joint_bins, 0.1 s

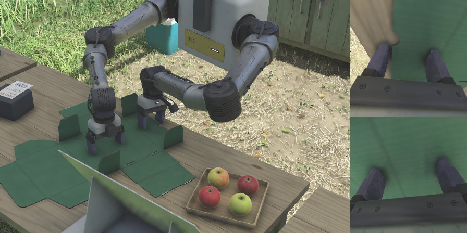R joints 81 1 -93 61 84 -83 -24, 596 56 815, 0 0 -100, -100 9 0, 94. L joints 83 26 -101 122 72 -82 3, 393 46 816, 9 -1 -100, 99 -9 9, 66. Torso joints 233. Base. Camera 1420 1268 1846, -58 -62 -54, -74 68 1

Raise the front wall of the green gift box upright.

128 128 128 128 128 128 128 255 128 128 128 127 129 128 127 175 128 128 128 128
